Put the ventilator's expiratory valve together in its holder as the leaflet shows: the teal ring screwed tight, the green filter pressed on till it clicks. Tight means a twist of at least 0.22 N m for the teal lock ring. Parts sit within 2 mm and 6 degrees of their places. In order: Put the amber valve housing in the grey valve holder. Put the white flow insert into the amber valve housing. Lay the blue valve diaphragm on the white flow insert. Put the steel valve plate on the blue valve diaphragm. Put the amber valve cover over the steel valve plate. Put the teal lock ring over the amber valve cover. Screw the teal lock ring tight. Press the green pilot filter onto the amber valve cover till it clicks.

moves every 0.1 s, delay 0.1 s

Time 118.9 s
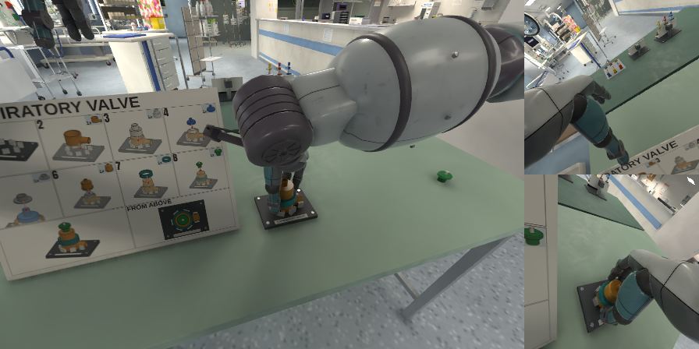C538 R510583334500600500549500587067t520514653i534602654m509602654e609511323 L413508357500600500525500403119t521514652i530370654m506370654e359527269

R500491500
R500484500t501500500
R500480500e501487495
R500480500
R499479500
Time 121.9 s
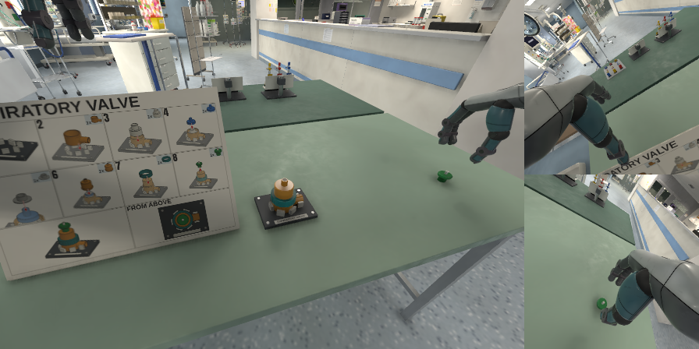C538 R628571360499600499494501600066t521515653i534601654m509602654e672548234 L413508357500600500525500403119t521514652i530370654m506370654e359528269

R509526502
R502517500
R499509500
hold
R500501500
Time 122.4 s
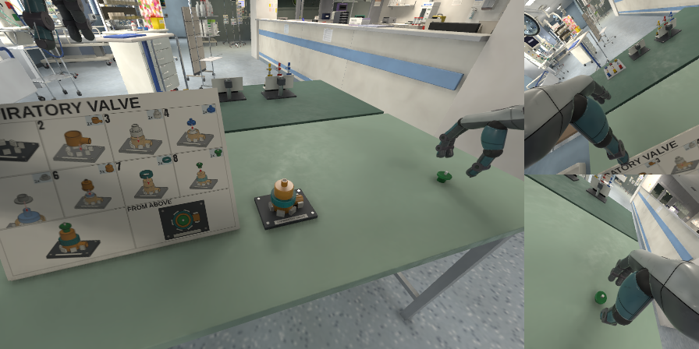C538 R629578361500600500494500600066t521515653i534601654m509602654e673549231 L413508357500600500525500403119t521514652i530370654m506370654e359528269

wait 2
R500501500t500501500
R497506501t500504500i500496500m500496500
R495512502t500505500i500495500m500495500
R495517503t500505500i500495500
R497520502t500504500i500495500m500495500
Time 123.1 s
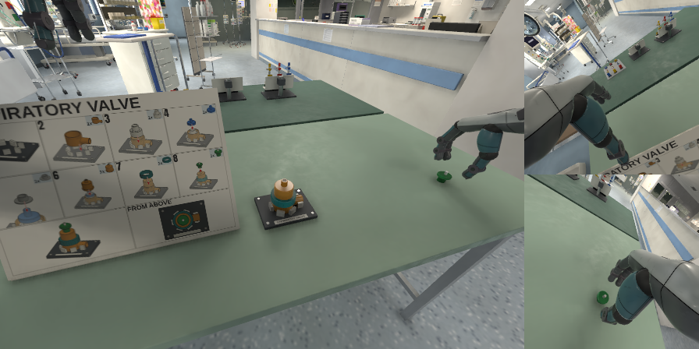C538 R628581361500600500494500600059t521518653i533598654m509598654e673549231 L413508357500600500525500403119t521514652i530370654m506370654e359528269

R499519500t500504500i500495500m500495500
R500515499
R500509500i500499500m500499500
R500505500t501509499i500496499m500496499
Rt500501500i500499500m500499500
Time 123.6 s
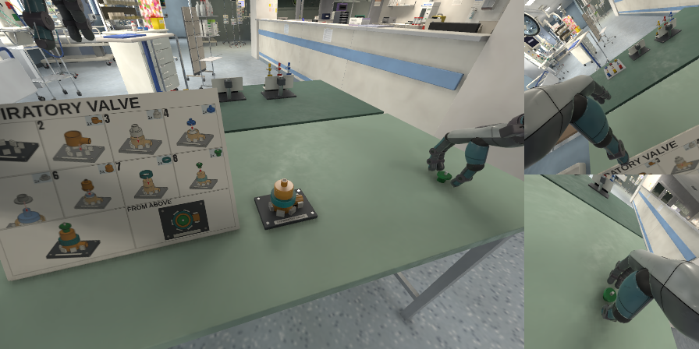C538 R627589362500600500494500600048t522524653i533592654m509592654e673549230 L413508357500600500525500403119t521514652i530370654m506370654e359528269

Rt500504500i500497500m500497500
Rt499497501i500502501m500502501
hold
Rt499500500i500499500m500499500
Rt500505500i500495500m500495500
Rt500506500
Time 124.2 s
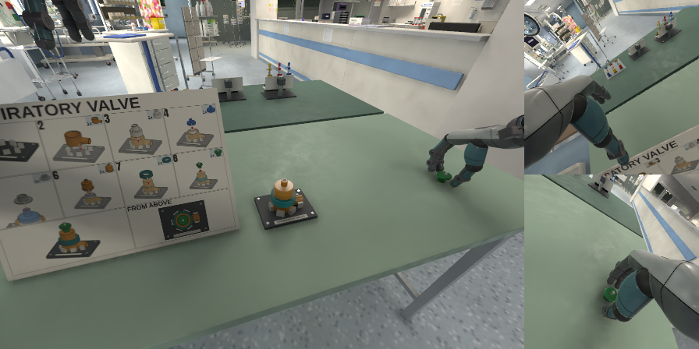C538 R627589362500600500494500600043t521526653i533590655m509590654e673549230 L413508357500600500525500403119t521514652i530370654m506370654e359528269

Ri500495500m500495500
Rt500504500i500495500m500495500
Rt500504500i500495500m500495500
Rt500505500i500495500m500495500
Rt500505500i500495500m500495500
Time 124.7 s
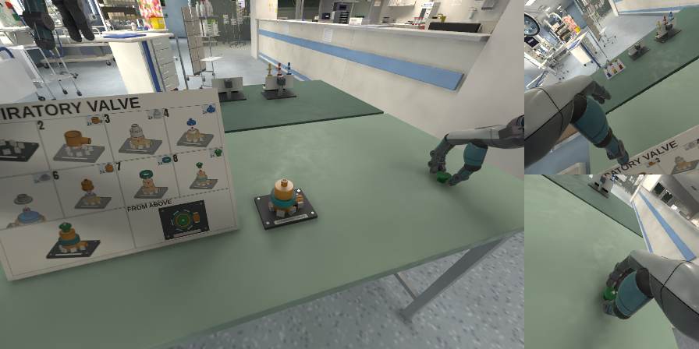C538 R627589362500600500494500600030t521532653i533583655m509583655e673549230 L413508357500600500525500403119t521514652i530370654m506370654e359528269

Rt500499500i500499500m500495500
Rt500505499i500497499m500498499
Rt501514496i499494498m500495497
Rt502519495i499492498m500495497
Rm500494497
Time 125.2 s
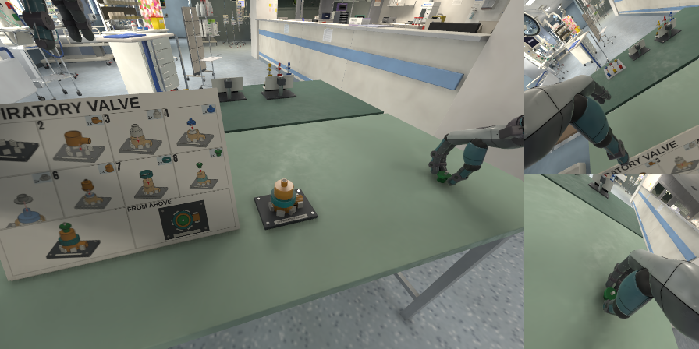C538 R627589362500600500494500600025t521534653i534580655m509580654e673549230 L413508357500600500525500403119t521514652i530370654m506370654e359528269

R500498500i499491498m500493498
R500495500t501516496
R498491500e499503504
R496488499
R487480497500498500500
